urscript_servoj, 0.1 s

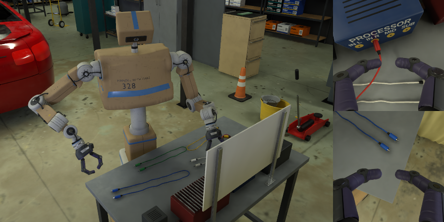R joints 7 63 -22 114 -49 -19 153, 382 -312 101, 47 39 -79, 64 -77 0, 22, tips 0 -19 130, 0 19 131. L joints 4 14 5 108 -40 -73 134, 453 333 84, 58 7 -81, 6 -100 -4, 22, tips 0 20 131, 0 -19 131. Torso joints 630. Base. Camera 1568 -352 1054, -83 29 -48, 33 94 -1
servoj([0.1172, 1.0911, -0.3899, 1.9899, -0.8493, -0.3246, 2.6759]) # right
rq_move(211) # right
set_thumb([0.000, -0.019, 0.130]) # right
set_index([0.000, 0.019, 0.131]) # right
servoj([0.0683, 0.2516, 0.0822, 1.8917, -0.7010, -1.2738, 2.3427]) # left
rq_move(210) # left
set_thumb([0.000, 0.020, 0.131]) # left
set_index([0.000, -0.019, 0.131]) # left
set_torso([0.630])
set_base([0.000, 0.000, 0.0000])

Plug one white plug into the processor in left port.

servoj([0.1194, 1.0902, -0.3907, 1.9892, -0.8508, -0.3254, 2.6765]) # right
set_index([0.000, 0.019, 0.130]) # right
servoj([0.0008, 0.2815, 0.1196, 1.9399, -0.8366, -1.1212, 2.2550]) # left
set_thumb([0.000, 0.020, 0.130]) # left
set_index([0.000, -0.020, 0.131]) # left
set_base([0.000, 0.000, -0.0001])
